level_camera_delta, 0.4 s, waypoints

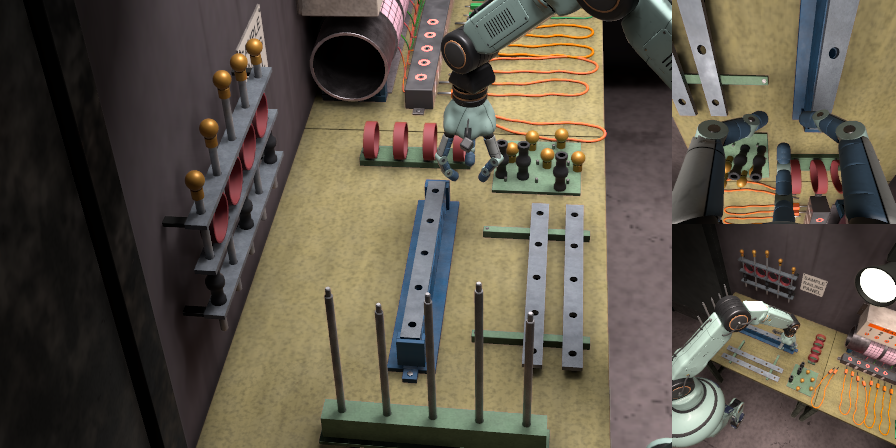R 140 1196 1623, -2 100 0, -79 -2 62, 42, tips 0 -29 147, 25 14 147, -25 14 147. Base. Camera 1319, -5 63 78, 100 8 0

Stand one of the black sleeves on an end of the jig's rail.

R571499619499542497501t500500500i500500500m500500500 B500500500
